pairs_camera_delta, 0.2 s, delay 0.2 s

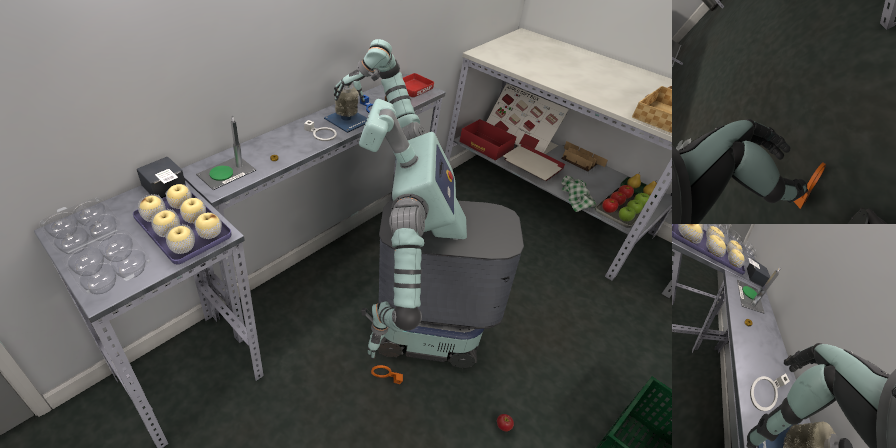R 51 -465 1837, -1 74 67, -99 -12 12, 81, tips 13 -10 103, 18 89 104, 3 90 105. L 154 498 2003, 10 45 89, 30 -87 40, 40, tips 13 -13 104, 18 -66 105, 4 -66 105. Base. Camera 1947, 1 -74 -67

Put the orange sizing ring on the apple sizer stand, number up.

R: position x=+0 y=+0 z=+0 | L: position x=+39 y=+53 z=+50 rotation rx=-0.1 ry=-9.3 rz=-8.6 grip=+1 thumb thumb_x=+0 thumb_y=+0 thumb_z=+0 index index_x=+0 index_y=+1 index_z=+0 middle middle_x=+0 middle_y=+0 middle_z=+0 | base forward=+0 left=+0 turn_left=+0.0
